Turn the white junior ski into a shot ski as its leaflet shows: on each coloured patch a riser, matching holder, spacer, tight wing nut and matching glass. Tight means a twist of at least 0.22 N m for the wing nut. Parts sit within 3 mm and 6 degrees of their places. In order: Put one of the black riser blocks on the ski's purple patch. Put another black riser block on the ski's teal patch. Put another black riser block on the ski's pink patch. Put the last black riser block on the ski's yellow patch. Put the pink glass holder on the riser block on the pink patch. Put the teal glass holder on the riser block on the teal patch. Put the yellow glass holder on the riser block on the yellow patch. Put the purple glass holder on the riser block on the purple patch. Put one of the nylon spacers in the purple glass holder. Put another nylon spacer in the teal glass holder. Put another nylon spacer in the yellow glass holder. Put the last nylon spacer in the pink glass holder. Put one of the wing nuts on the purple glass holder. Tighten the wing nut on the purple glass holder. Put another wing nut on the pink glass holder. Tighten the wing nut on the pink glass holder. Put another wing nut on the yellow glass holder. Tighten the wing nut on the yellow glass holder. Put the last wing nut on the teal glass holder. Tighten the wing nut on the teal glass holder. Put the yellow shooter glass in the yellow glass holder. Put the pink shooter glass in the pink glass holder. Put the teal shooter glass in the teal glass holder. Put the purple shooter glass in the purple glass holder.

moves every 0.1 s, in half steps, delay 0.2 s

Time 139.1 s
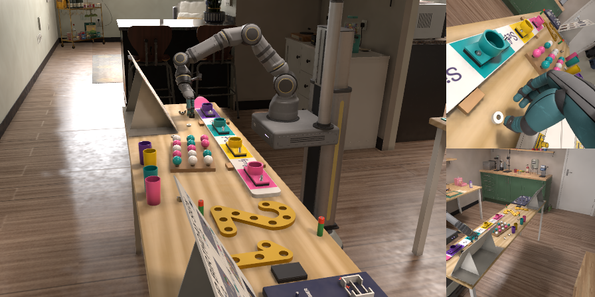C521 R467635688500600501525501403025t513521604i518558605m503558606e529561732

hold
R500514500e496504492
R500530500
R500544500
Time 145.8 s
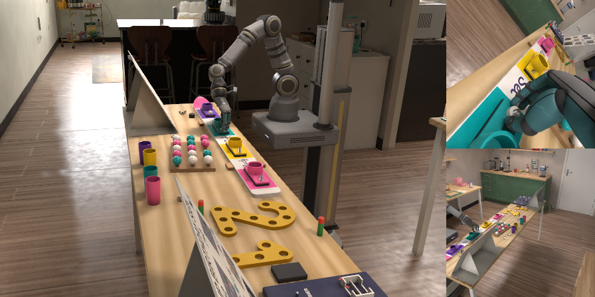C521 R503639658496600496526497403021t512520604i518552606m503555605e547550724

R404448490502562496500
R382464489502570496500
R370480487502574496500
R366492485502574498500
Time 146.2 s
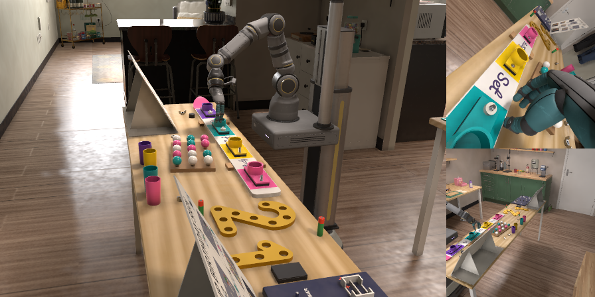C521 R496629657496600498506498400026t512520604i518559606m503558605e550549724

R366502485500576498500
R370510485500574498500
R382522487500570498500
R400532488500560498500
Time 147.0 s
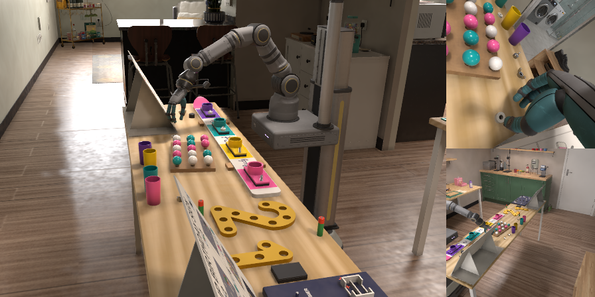C521 R457631653501600501435501424026t512520604i518559606m503558605e535559713

hold
R500502502
hold
hold
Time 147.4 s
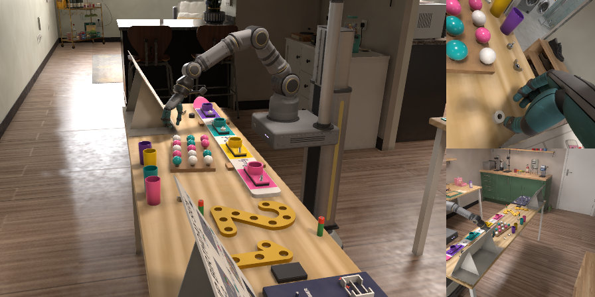C521 R455636653501600500428501430026t512520604i518559606m503558605e534561711

R500514502
R500530502
R500544502
R500548500
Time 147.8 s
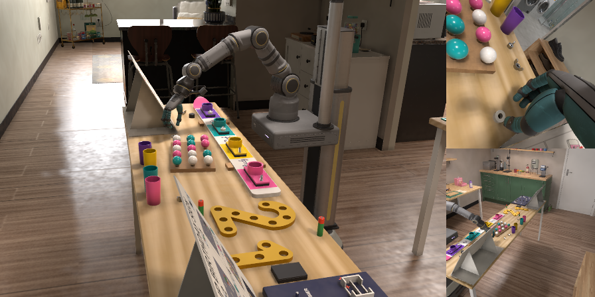C521 R455637653501600501428501430026t512520604i518559606m503558605e534561711

R500542500
R500534502t500502500i500496500m500497500
R498524502t500505500i500494500m500495500
R500518502i500494500
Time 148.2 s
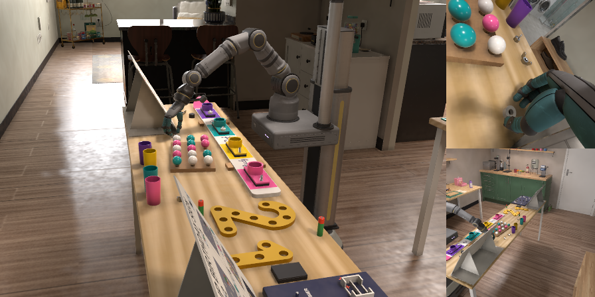C521 R455644653501600501428501430025t512520604i518559606m503558605e531563710

Rt500504500i500494500m500495500
Rt500504500i500494500m500495500
Rt500501500i500493499m500495500
Rt500499500i500498499m500494500
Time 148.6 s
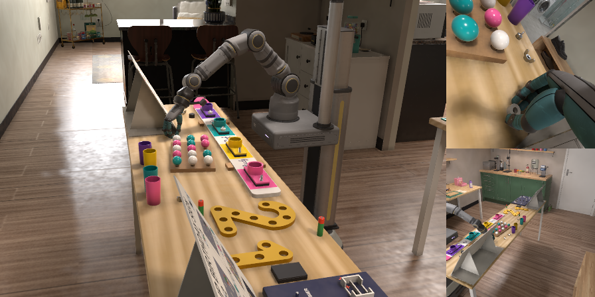C521 R455646653501600500428501430015t512524604i518553606m503553605e530564710

R502506502t501504499i499495498m501499499
Rt501510498i499494498m501500499
R502494502500498500500t501513497i499493498m501500499
R502472500500494500500t501512497m500498499
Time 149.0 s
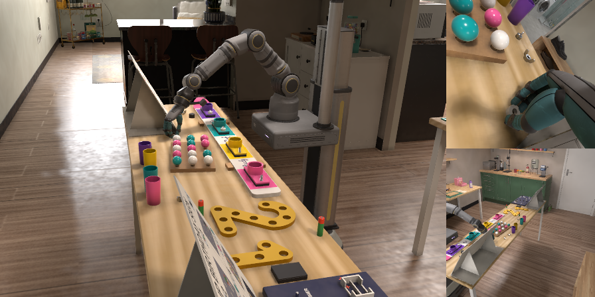C521 R455646653501600500428501430014t512523605i518550605m503549605e530564710

R510442494500486500500t501510497
R522414481500474500500m500496498
R543406465500464500500
R567416446500458500500t500506498i500494498m500497499
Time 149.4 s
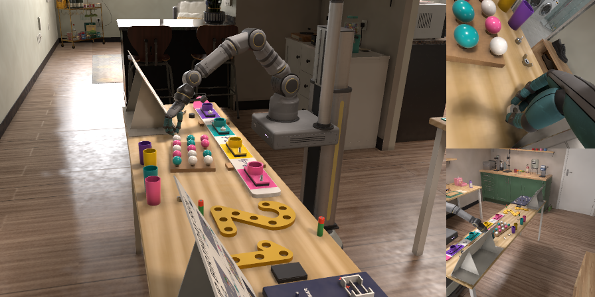C521 R456642652501600500431501427012t513526604i518551606m503551605e531563711

R586438432500456500500
R598458422500456500500t501508498
R604478418500454498500
R606488415500454498500
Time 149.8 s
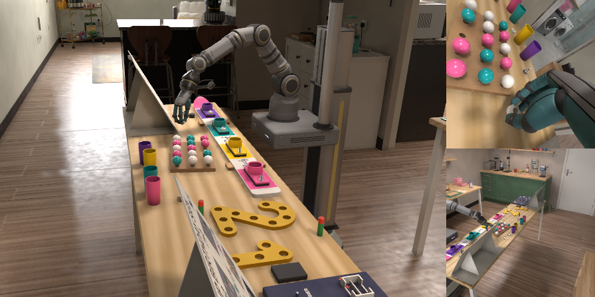C521 R466629643500600501450500414012t512525604i518550606m503550605e535559713

R608496415500454498500
R608498415500454500500
R608500415500454500500t500507498i499495499
R606500415500454500500
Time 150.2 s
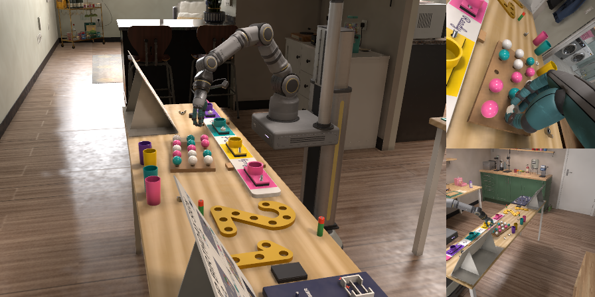C521 R483627629500600501473501404012t513525604i518550606m503550605e538558711

R606502415500456500500
R606506415500456498500
R602512420498458498500
R590520430498460498500
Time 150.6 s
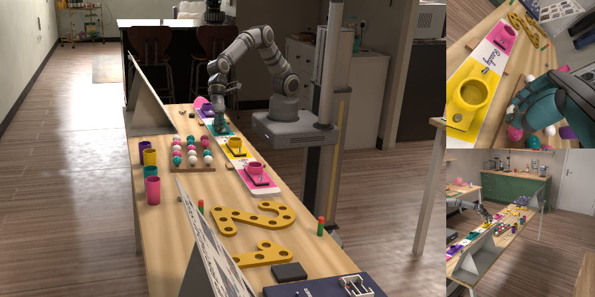C521 R501627615500600501499501400012t512525604i518550606m503550605e538560706

R571528446498468500500
R545538465500476500500
R524536481500486500500
R508524494
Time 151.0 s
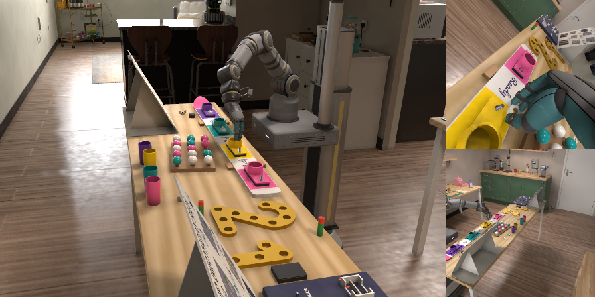C521 R515631604500600501520501402012t512525604i518550606m503550605e537564699

hold
hold
hold
R498502502496500494500
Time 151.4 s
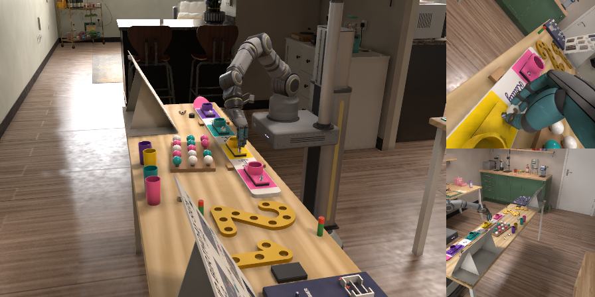C521 R517635602500600501524501403012t512525604i518550606m503550605e536567696

R496502502494500488500
R496504502494500488500
R496504502
R498506502
R498510502
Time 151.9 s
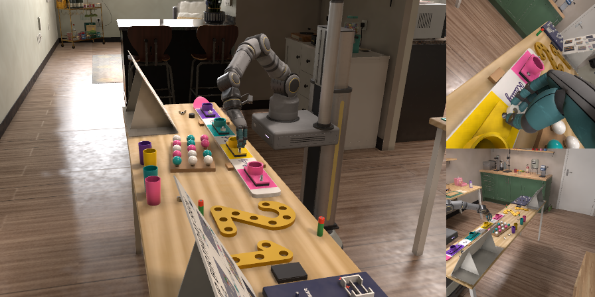C521 R517635602504600499524498403012t512525604i518550606m503550605e534568697

R500512502
R500514502e502502494
R500516502
R500516502
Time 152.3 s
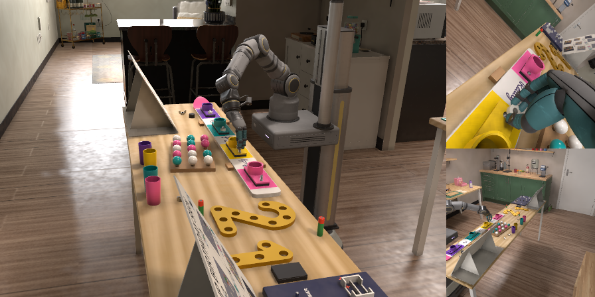C521 R516637602505600498524497403012t512525604i518550606m503550605e533569697

R498514502
R498510502
R498506502
hold
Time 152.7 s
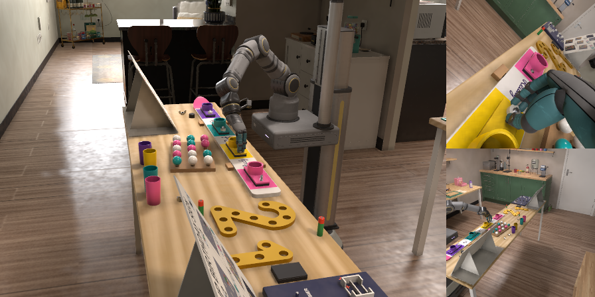C521 R516639602505600498524497403012t512525604i518550606m503550605e533569696

hold
Rt500506499i500495498m500498499
R500500502500498500500t500502500i500498500m500499500
R500500502500496500500t500499500i500501500m500501500
Rt500498500i500501500
